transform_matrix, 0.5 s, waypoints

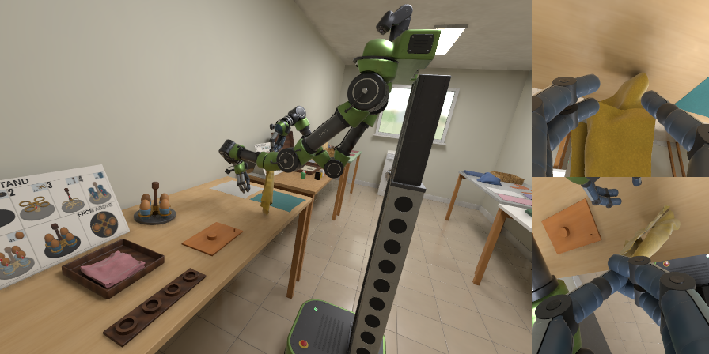R 491 9 1186, 17 32 -93, -25 -90 -36, 0, tips 0 -2 144, 12 -2 146, -12 2 148. L 596 50 966, -40 -7 -91, 18 -98 0, 36, tips 0 27 146, 12 -26 147, -12 -26 147. Base. Camera 26 1184 1381, 37 -89 -26, -91 -41 11
right matrix: 0.954 -0.246 0.169 0.491 -0.290 -0.901 0.323 0.009 0.073 -0.357 -0.931 1.186; gripper: 0.000; thumb: 0.000 -0.002 0.144; index: 0.012 -0.002 0.146; middle: -0.012 0.002 0.148
left matrix: 0.900 0.179 -0.399 0.596 0.163 -0.984 -0.073 0.050 -0.405 0.000 -0.914 0.966; gripper: 0.036; thumb: 0.000 0.027 0.146; index: 0.012 -0.026 0.147; middle: -0.012 -0.026 0.147
base: 0.000 0.000 0.000

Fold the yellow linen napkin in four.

right matrix: 0.958 -0.219 0.184 0.489 -0.270 -0.905 0.328 0.014 0.094 -0.364 -0.926 1.186; thumb: 0.000 0.019 0.131; index: 0.012 -0.019 0.136; middle: -0.012 -0.019 0.136
left matrix: 0.900 0.179 -0.398 0.597 0.163 -0.984 -0.073 0.050 -0.405 0.000 -0.914 0.966; thumb: 0.000 0.026 0.146; index: 0.012 -0.025 0.147
